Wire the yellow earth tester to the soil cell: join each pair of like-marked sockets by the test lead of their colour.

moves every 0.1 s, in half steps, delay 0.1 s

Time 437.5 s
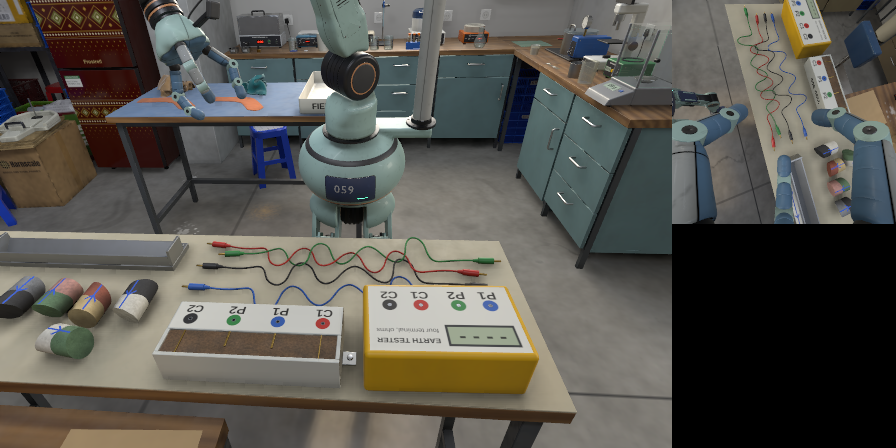C534 R446549421547584473438509422069t500449647i534520641m466520641e482474487

R501522450521438522500t500512492i490494494m510494494
R502526451520438523500t500512489i491495498m509495498
R502526451519438521500t500512489i489493499m511493499
R503528453517438522500t500510494i495497500m505497500
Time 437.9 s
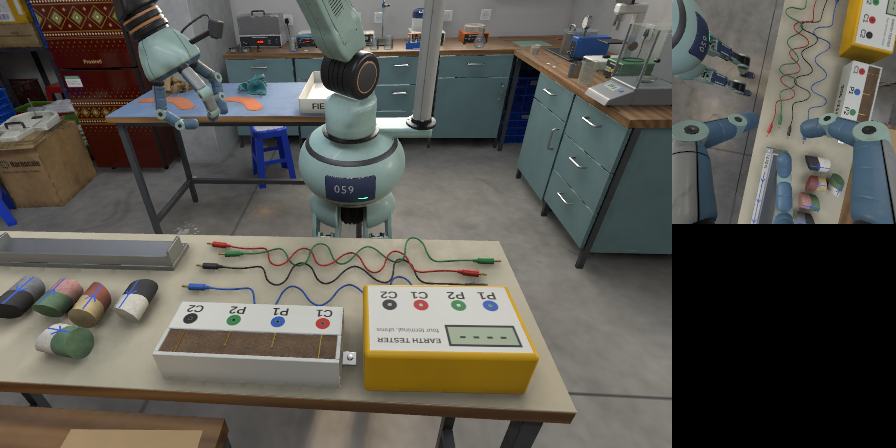C534 R446553412537593504473515405044t500463639i523513633m477513633e478481475

R502532456515436523500t500508497i495497500m505497500
R504532459513438520500t500506499
R504534462513438520500t500505499
R502536463511436521500t500504500
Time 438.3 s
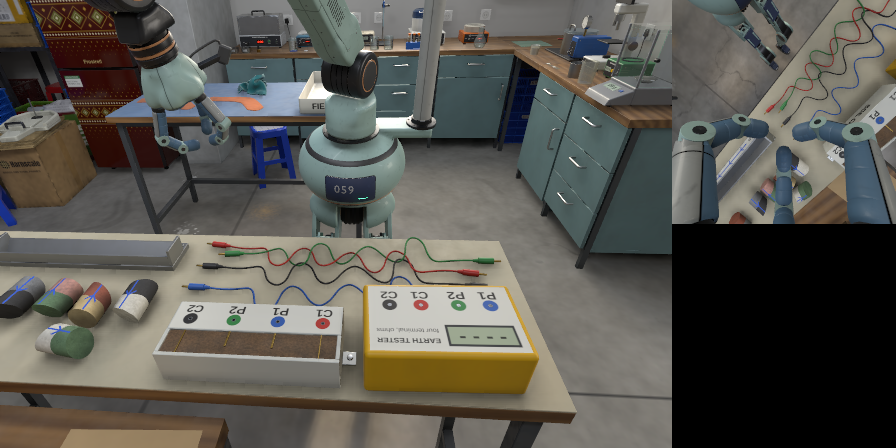C534 R447560403514595528516525405026t500474633i516509633m484509633e480490461

R505540463510434522500t500506500
R505542468509434521500t500506500m501500500
R504542473509434521500t500503500
R501544476509434521500t500503498i494497497m506497497
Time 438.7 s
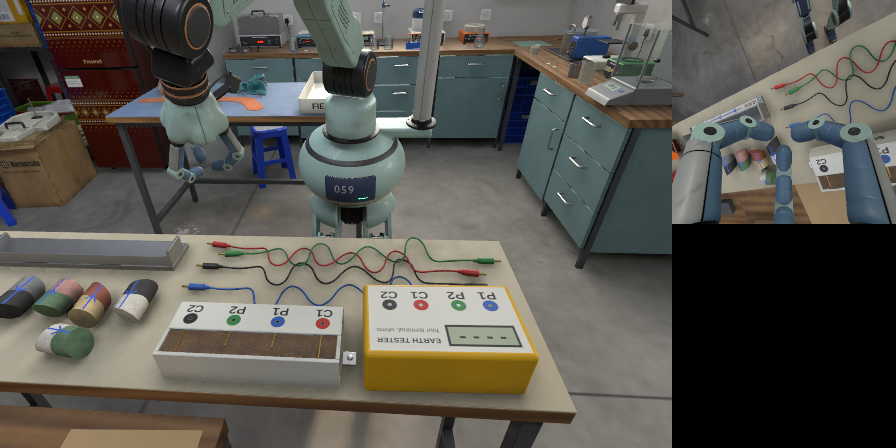C534 R447569395482592534554538425020t500481633i515508633m485508633e486494454

R502546477509434521500t500500499i499500500m501499500
R502548482508436519500t500501500m499500500
R500548486505442516500
R497550488504448514500t500501501
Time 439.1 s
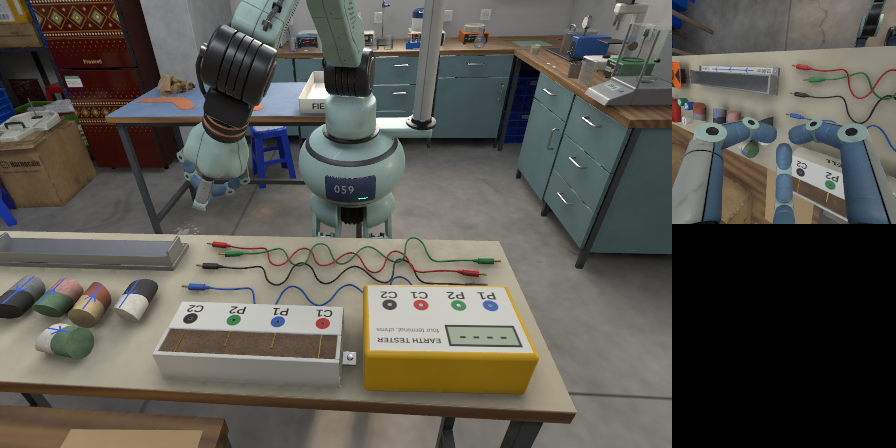C534 R446579390454585524576552461015t500483632i513508632m487507632e493493454

R495550492503456512500i501500500
R494552494502468511500
R494552494502478506500
R491552497499488503500
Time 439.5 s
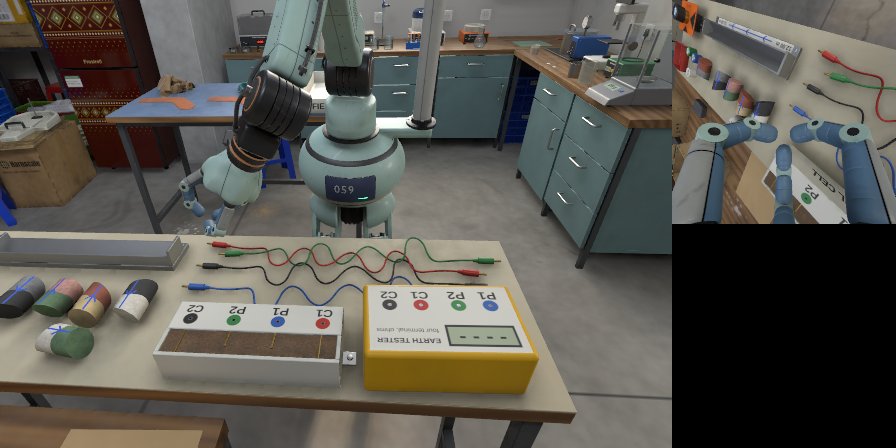C534 R445589388440580509579560488017t500483633i514508633m486508632e496492453

R490548499498496501500
R489550502500498500500
R491550501
R491548501
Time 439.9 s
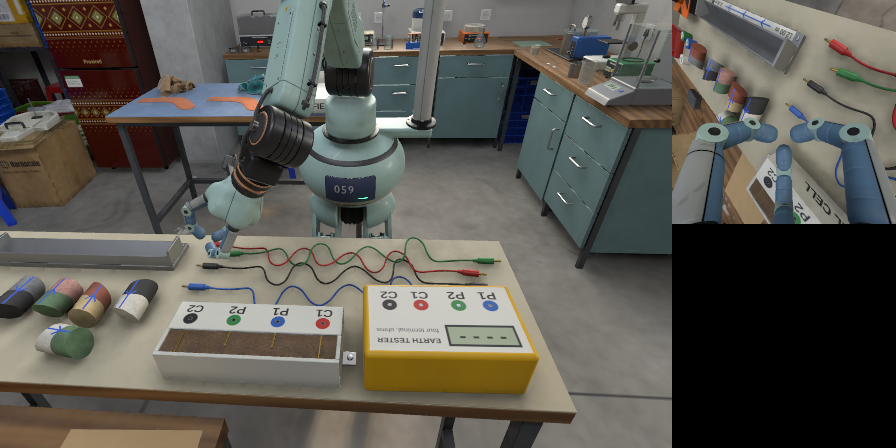C534 R443600387439579505579561493017t500483633i514508632m486508632e495497450

R491542501
R493532500
R496522501
R497514502
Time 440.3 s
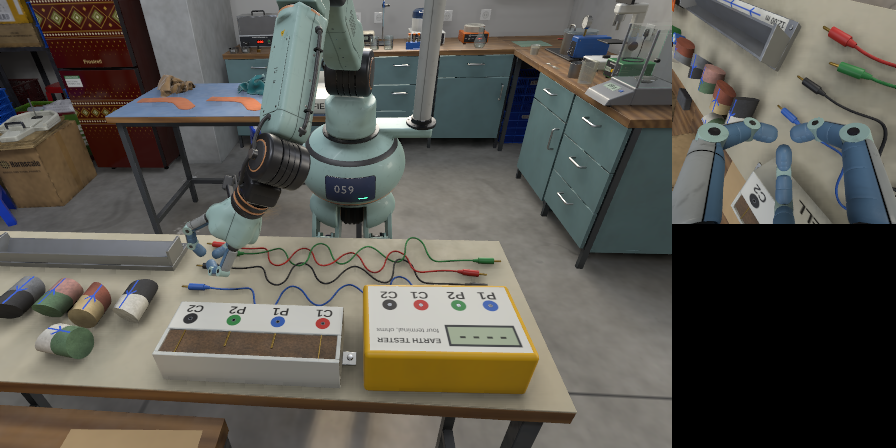C534 R441610387439579506579561493017t500483633i514508632m486508632e493501446

R498508501
hold
hold
hold
hold
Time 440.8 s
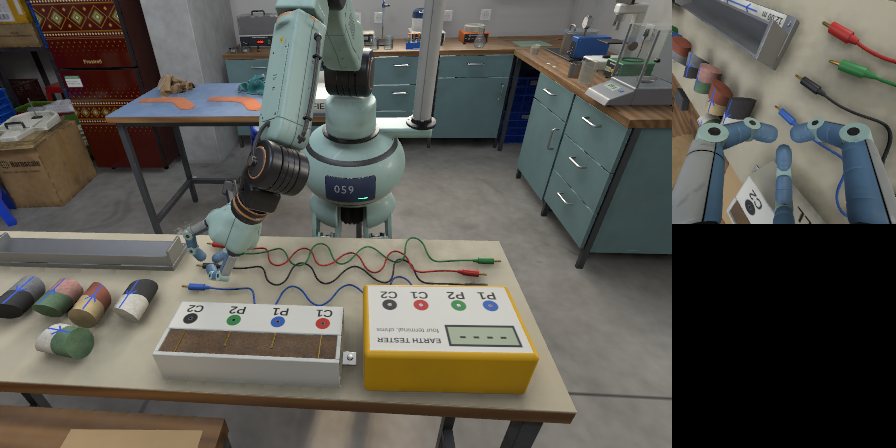C534 R441612387439579505579561493017t500483633i514508632m486508632e493503445

hold
R497506499
R494514499
R492524498
R489532498
R485538495
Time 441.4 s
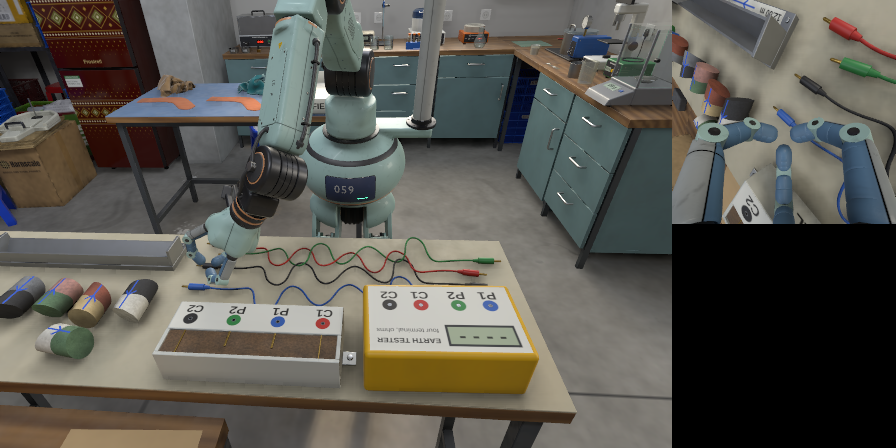C534 R439616387439579506579561493017t500483633i514508632m486508632e491506443

R485540495
R487536499
R488530500
R491520501
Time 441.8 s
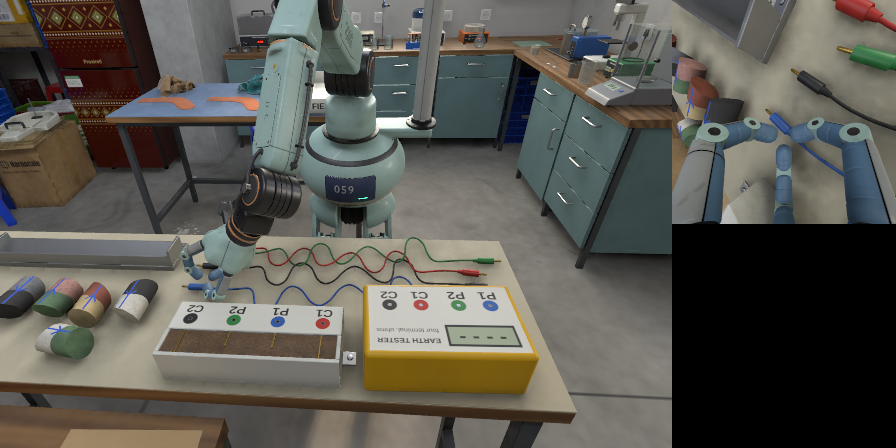C534 R436624386439579506579561493017t500483633i514508632m486508632e489512440

R496510501
hold
R498504501
Rt500505500i496498500m504499501
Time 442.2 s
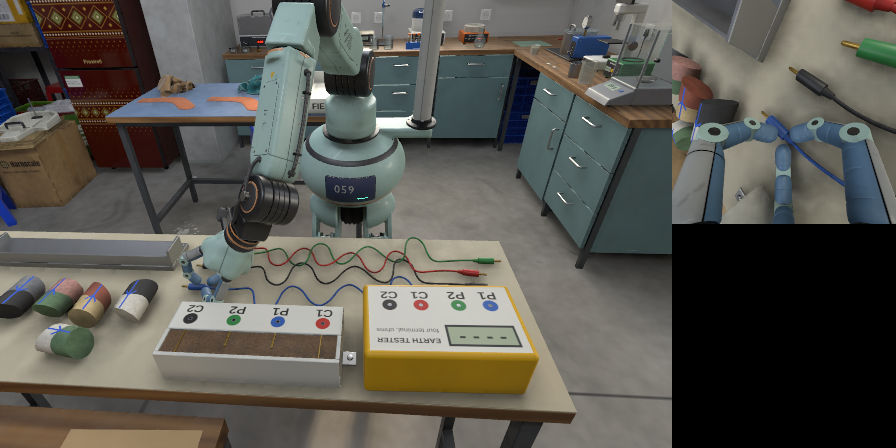C534 R436625386439579505579561493016t500483633i514508632m486507632e489512440

hold
Rt500505500i496498500m504499501
R498504501501500502500t500505500i496498500m505499500
Rt500499500i500501500m505498500
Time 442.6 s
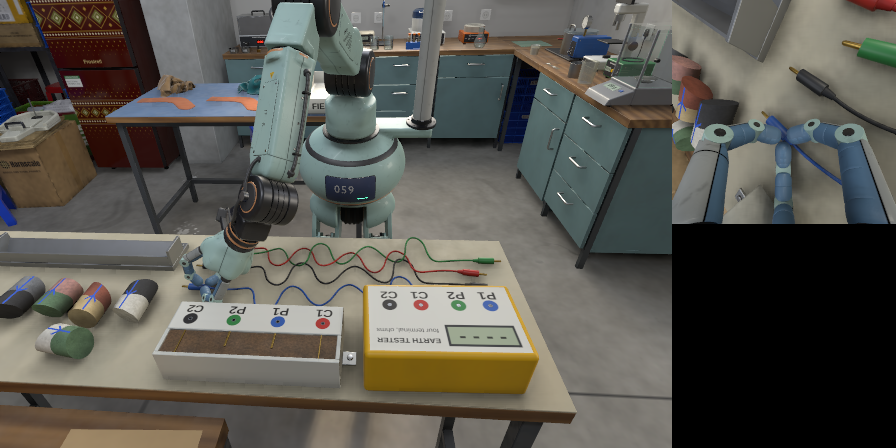C534 R435625386439579505579562493008t500488633i511506633m490505633e489512440

Rm502499500
Rt500502498i496498497m503499497
Rt500504498i495498497m504499497
hold
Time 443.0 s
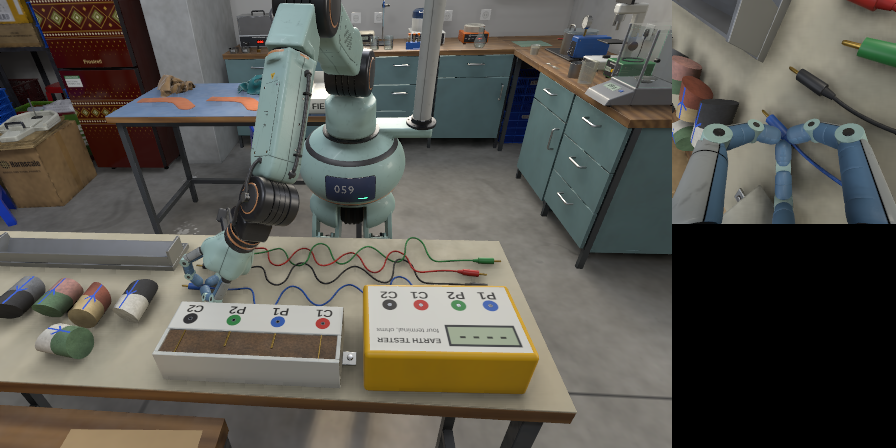C534 R435626386439579505578562493007t500489632i511506633m491504633e489512440

Rm504499497
Rt500501500
R498506501
hold
hold
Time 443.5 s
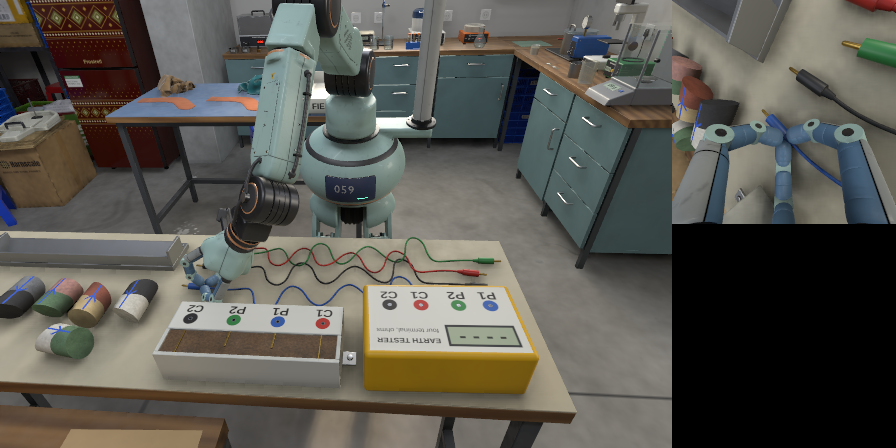C534 R435626386439579505578562493006t500490631i511506633m491504633e489512440

R500500500
R500494500
R498486501t500500501
R500478500m504500497
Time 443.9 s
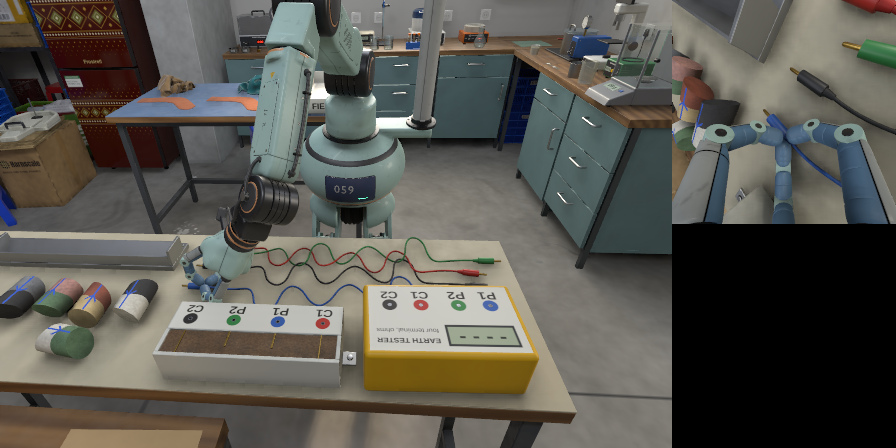C534 R435624386439579505578562494005t500490631i511505633m491504632e489511440

R500470500
R500468500t500500501
R500472500
R500478500
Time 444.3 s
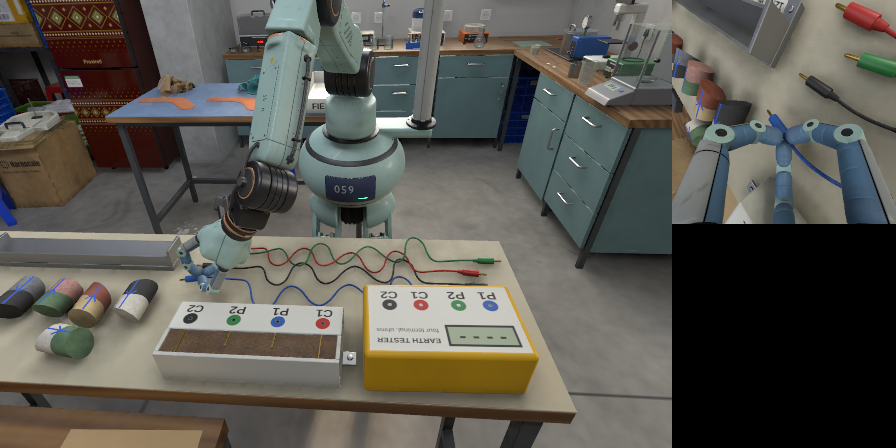C534 R435619386439579505578562493006t500489632i510505632m491505632e489508442

R500488500
hold
Rt500502498i496498498m503498498
R500500500
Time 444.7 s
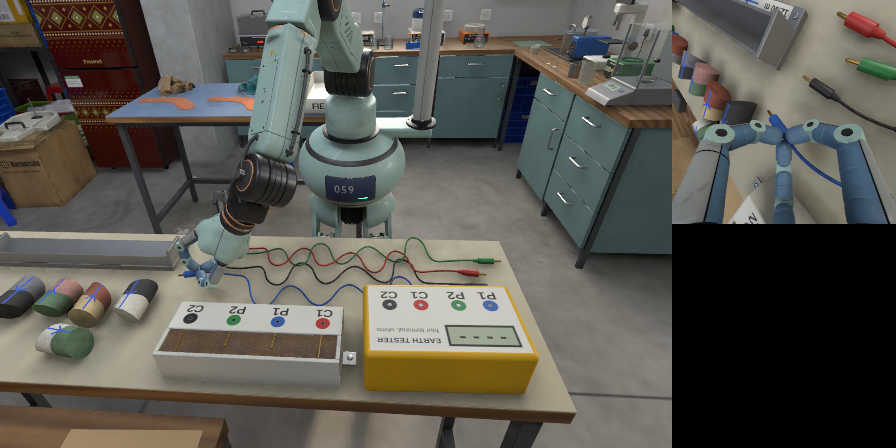C534 R435616386439579505578562493006t500489632i510505632m491505632e490507443

Rt500502499
R504494499501502497500
R512482497500506493500t500501500i497499498
R522466493498516482500
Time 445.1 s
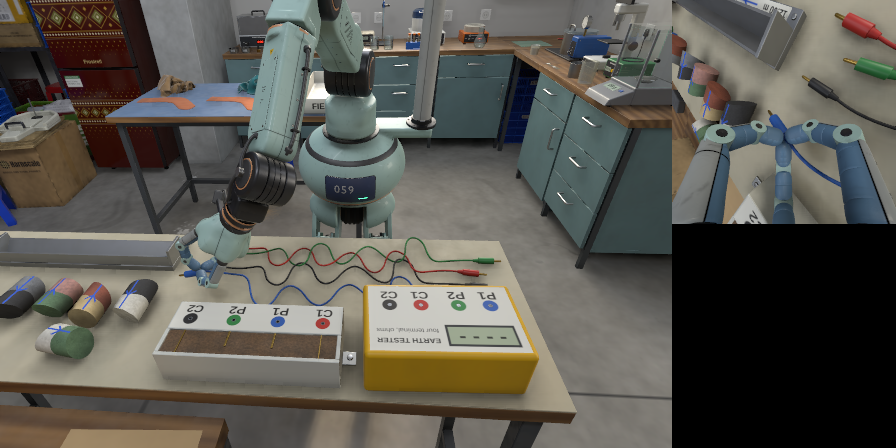C534 R436615386440580506579561493005t500490632i510505633m491505633e490506443

R533448493496528469500
R547436488495534456500
R557432482490534447500i496498497m504498497
R566438476485532443500t500502499m505498497
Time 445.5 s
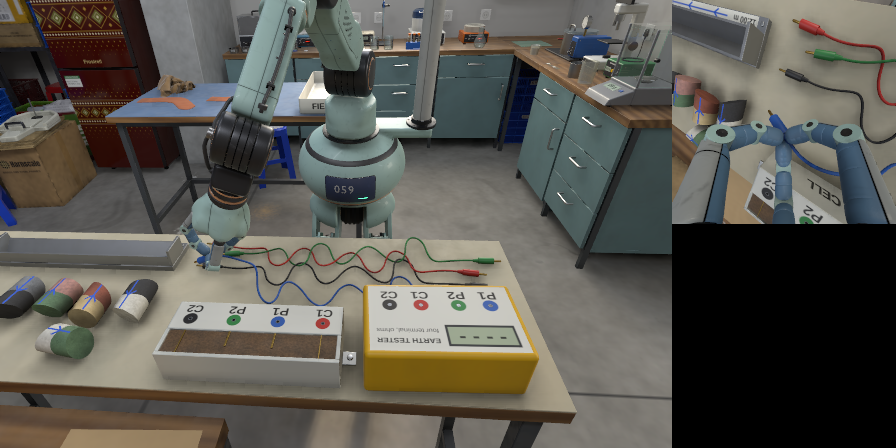C534 R445604384464592513589538474005t500490632i510505633m491505633e489502447

R572446472479530442500i495498497
R575454465475528443500
R575460458468526444500
R564474449466524448500
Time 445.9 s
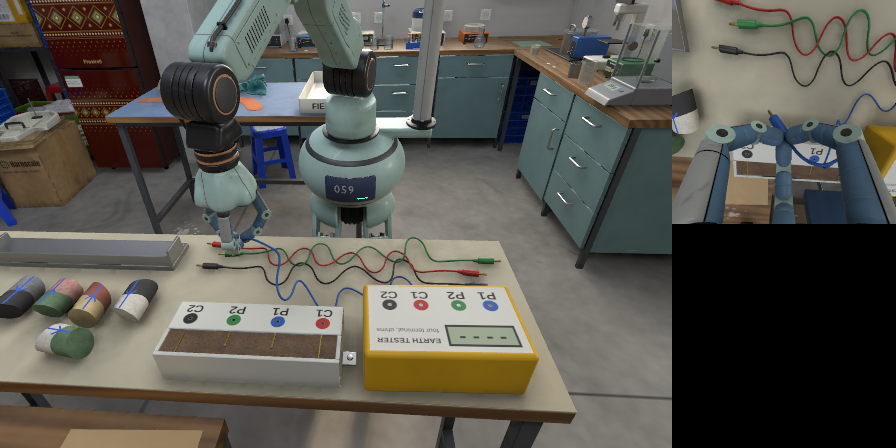C534 R462593377507600501588494452005t500490632i510505633m491505633e486497452

R555486434462522449500
R542502425460520452500
R530516428461520461500
R516528444468516473500
